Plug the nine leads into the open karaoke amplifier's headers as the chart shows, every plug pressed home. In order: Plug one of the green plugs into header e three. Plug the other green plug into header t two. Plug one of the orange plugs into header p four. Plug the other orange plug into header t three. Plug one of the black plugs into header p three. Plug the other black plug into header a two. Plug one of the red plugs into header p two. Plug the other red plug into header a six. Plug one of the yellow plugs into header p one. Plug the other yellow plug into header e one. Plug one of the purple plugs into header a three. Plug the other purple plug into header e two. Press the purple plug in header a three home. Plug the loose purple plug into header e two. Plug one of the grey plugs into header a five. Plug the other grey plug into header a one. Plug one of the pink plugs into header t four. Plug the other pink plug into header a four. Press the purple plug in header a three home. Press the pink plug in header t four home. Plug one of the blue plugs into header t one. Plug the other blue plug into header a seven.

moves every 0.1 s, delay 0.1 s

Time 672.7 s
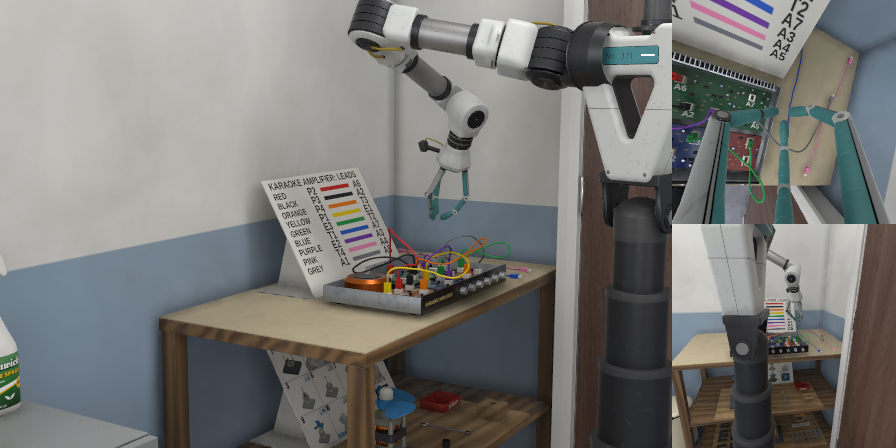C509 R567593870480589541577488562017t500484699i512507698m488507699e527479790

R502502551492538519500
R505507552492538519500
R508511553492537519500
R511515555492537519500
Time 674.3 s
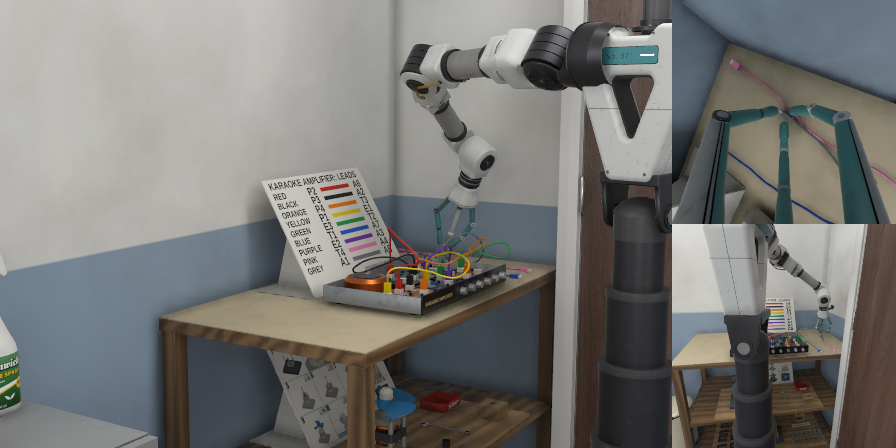C509 R579623925476587543570546445021t500483700i514508700m486508700e558503835

hold
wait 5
R500498497
hold
hold
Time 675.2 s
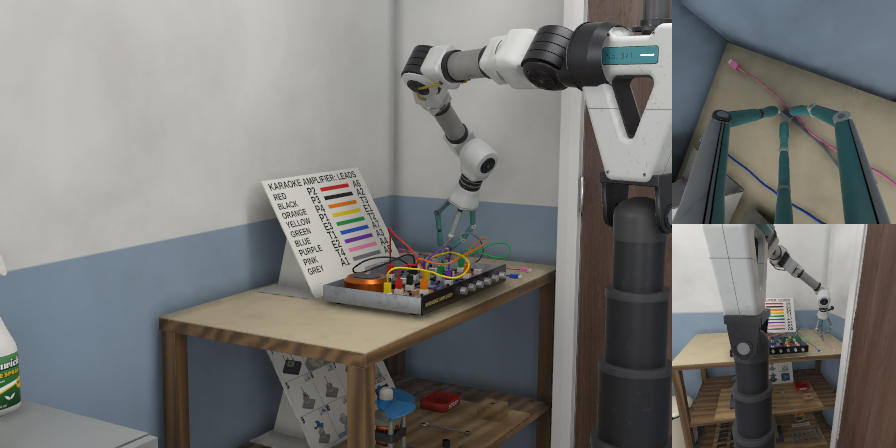C509 R579623925476587544569547445021t500483700i514508700m486508700e558503835

hold
hold
R499504497499500499500
R498509496498500498500
R497513497
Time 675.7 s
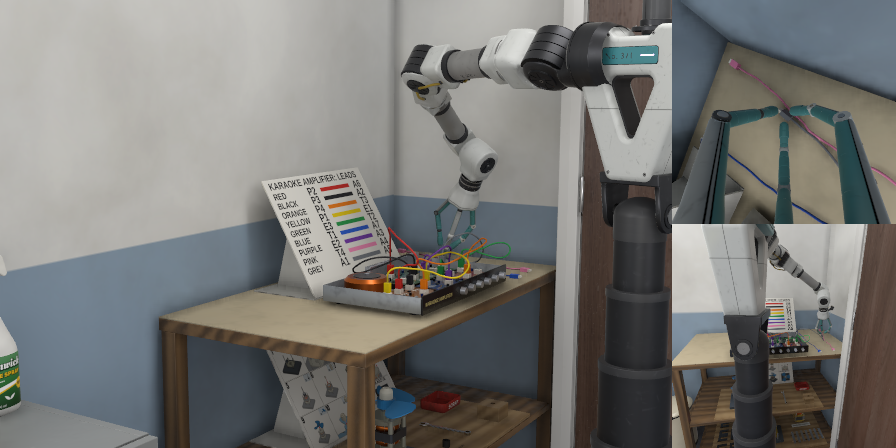C509 R579624925476587543570546445021t500483700i514508700m486508700e558503835

R498513498
R499510499500501499500
R500507498
R500503498
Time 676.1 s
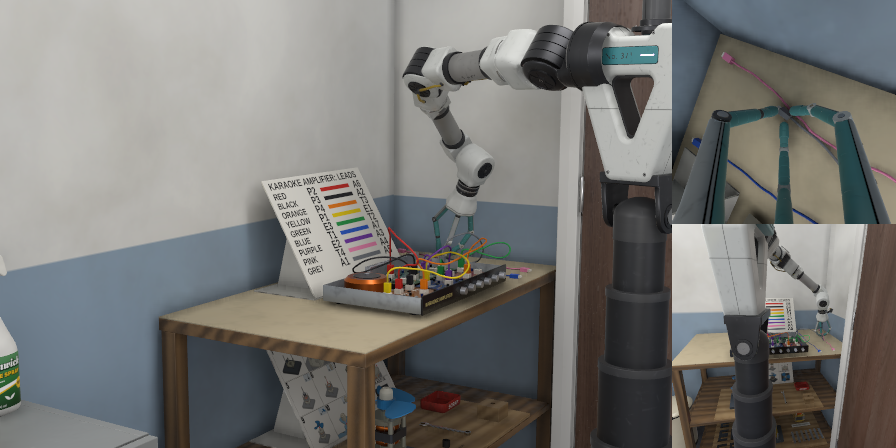C509 R578628924478588542570544444021t500483700i514508700m486508700e559505835

hold
hold
R501499498
Rt500505500i496497500m504498500
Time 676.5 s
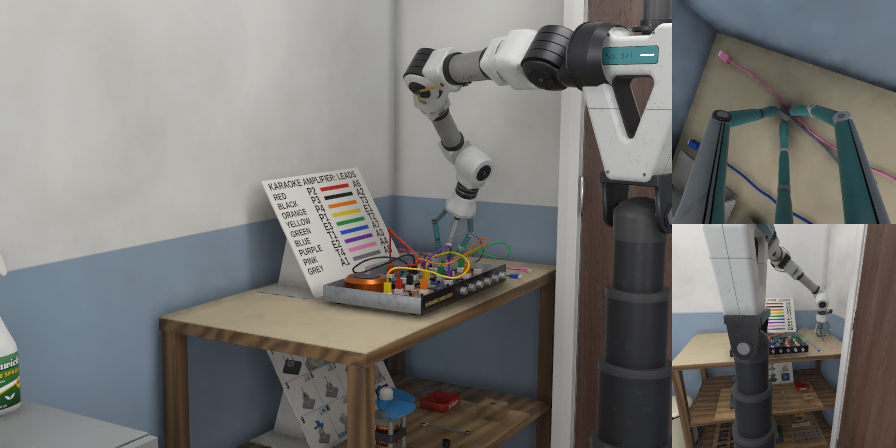C509 R578629924478588542570544444021t500483700i514508700m486508700e560505836

Rt500504498i495497498m505497498
Rt500502500i498499500m501499500
Rt500502500i498499500m502499500
Rt500504500i496498499m504498499
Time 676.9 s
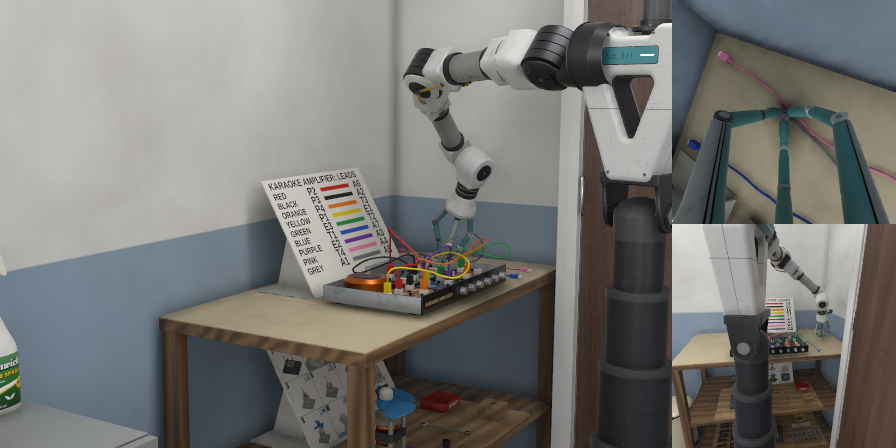C509 R578630924478588542570544444014t500487699i511506699m489506699e560505836

Rt500504499i495497498
Rt500504499m505497499
hold
Rm504498499
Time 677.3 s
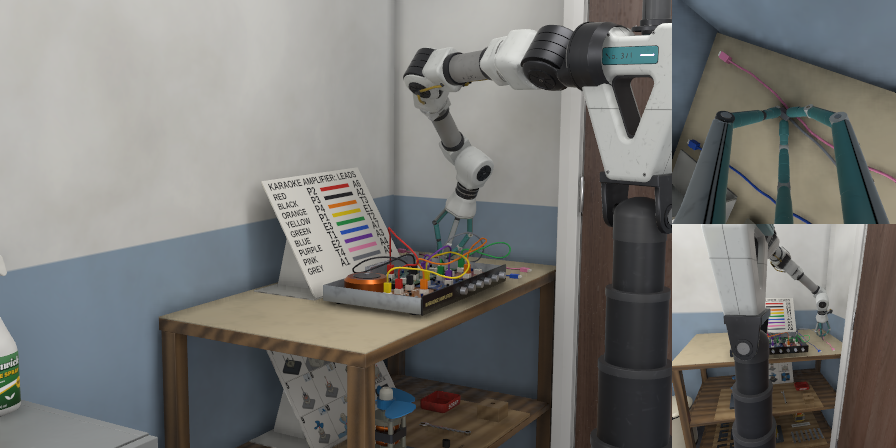C509 R578630924478588542570544444011t500488699i510505699m490506699e560505836

hold
hold
R500496498t500507497i491496497m508496496
R500492498t500509497i489495496m511494495
R500488499i488494496
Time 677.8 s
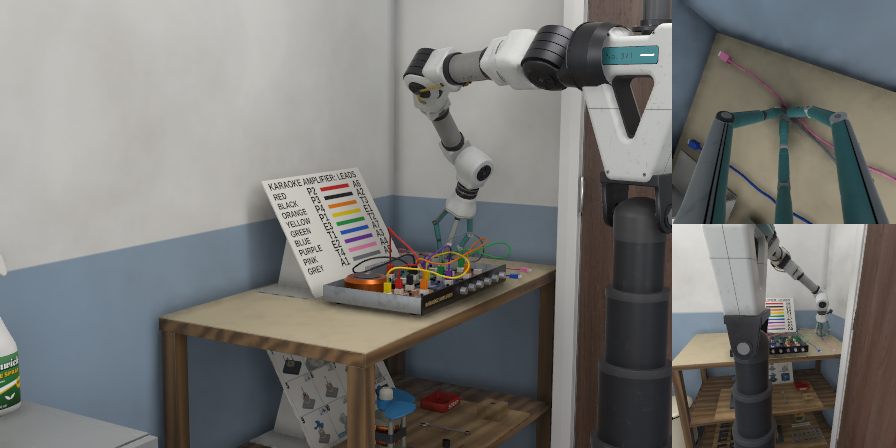C509 R578629924478588542570544444007t500491698i510505699m491504698e560505836

R501485499t500503499m511496496
R501482498t500501500i490496496m510498497
R501480498t500499501i492498497m508500498
R500484498t500498501i493499498m506501499
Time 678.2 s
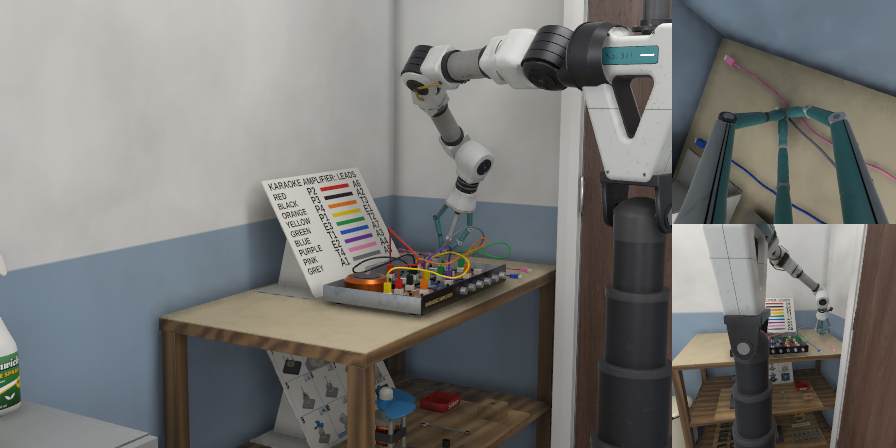C509 R578625924478588542570544444005t500494697i509504699m491503698e558503835

Rt500497501i494500499m505502499
Rt500496501i496501499m504502499
Rm503502499
Ri498500499m501500499
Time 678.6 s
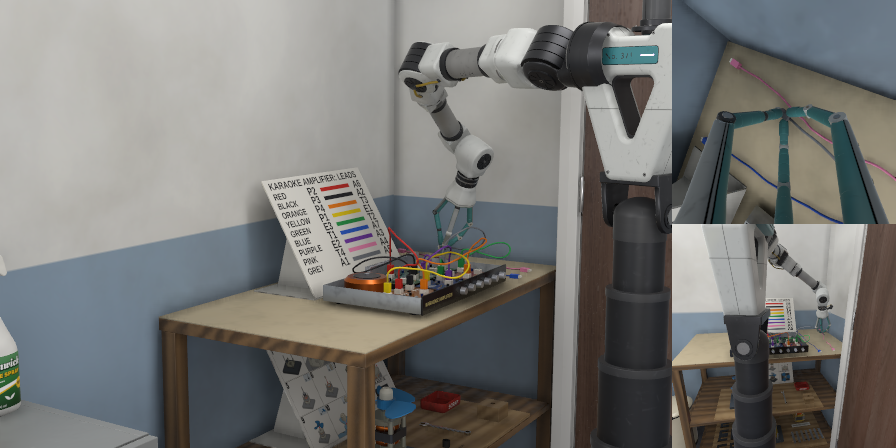C509 R578622924478588542570544444009t500490698i510505699m490506699e557502834

Rt500503499i495497498m505497498
Rt500507498i490494496m510494496
Ri489494496m511494496
hold
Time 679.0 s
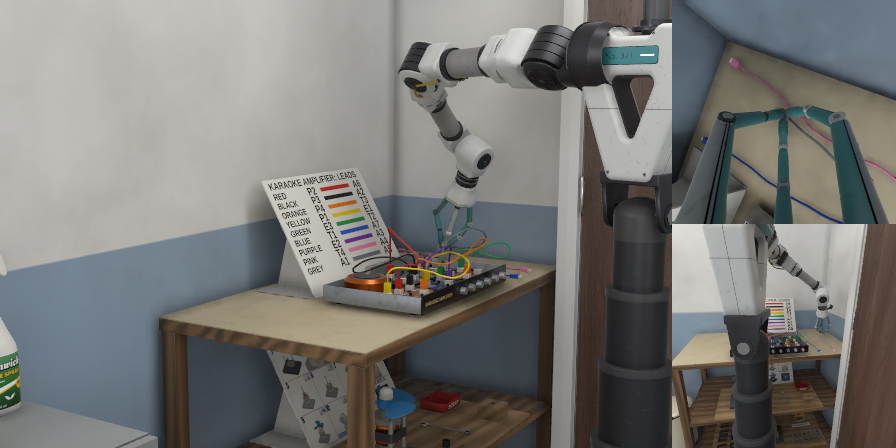C509 R578622924478588542570544444005t500493698i509503699m491504698e557502834

Rt500501500i492498498m508498498
R501498498t500499500i494500498m506500498
Rt500497501i496501499m504501499
Rt500497501i497501499m503502500
